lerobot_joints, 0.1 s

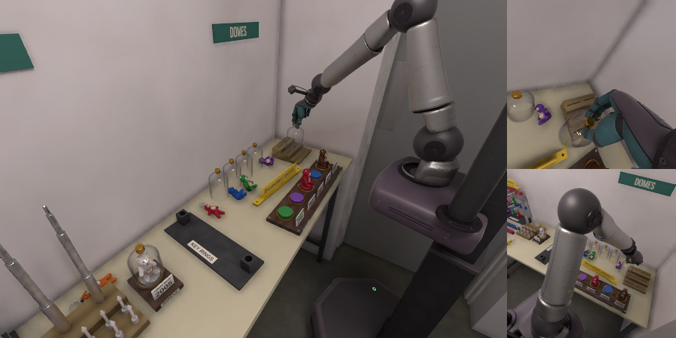R joints -9 26 -16 106 -24 14 57, 594 -59 1074, 8 11 -99, 82 -58 0, 16, tips 15 31 125, 23 62 125, 6 61 125, -10 41 60, -21 40 55. Torso joints 777. Base. Camera -43 797 1499, 62 -57 -54, -68 -73 0
{"j1.pos": -9.1, "j2.pos": 26.4, "j3.pos": -16.3, "j4.pos": 105.7, "j5.pos": -24.4, "j6.pos": 14.2, "j7.pos": 56.7, "grip.pos": 17, "thumb_x.pos": 15.4, "thumb_y.pos": 30.5, "thumb_z.pos": 124.8, "index_x.pos": 23.4, "index_y.pos": 61.9, "index_z.pos": 125.3, "middle_x.pos": 6.0, "middle_y.pos": 60.9, "middle_z.pos": 125.5, "ring_x.pos": -9.6, "ring_y.pos": 41.0, "ring_z.pos": 60.5, "little_x.pos": -21.2, "little_y.pos": 40.1, "little_z.pos": 55.1, "t1.pos": 777.2, "forward.pos": 0.0, "left.pos": 0.0, "turn_left.pos": 0.0}

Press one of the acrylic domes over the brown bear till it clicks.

{"j1.pos": -4.3, "j2.pos": 19.8, "j3.pos": -14.5, "j4.pos": 111.6, "j5.pos": -24.0, "j6.pos": 14.1, "j7.pos": 51.8, "grip.pos": 1, "thumb_x.pos": 15.4, "thumb_y.pos": 35.6, "thumb_z.pos": 123.7, "index_x.pos": 23.0, "index_y.pos": 60.0, "index_z.pos": 124.7, "middle_x.pos": 6.0, "middle_y.pos": 57.9, "middle_z.pos": 124.3, "ring_x.pos": -9.7, "ring_y.pos": 41.1, "ring_z.pos": 60.1, "little_x.pos": -21.3, "little_y.pos": 39.4, "little_z.pos": 56.0, "t1.pos": 777.2, "forward.pos": 0.0, "left.pos": 0.0, "turn_left.pos": 0.0}
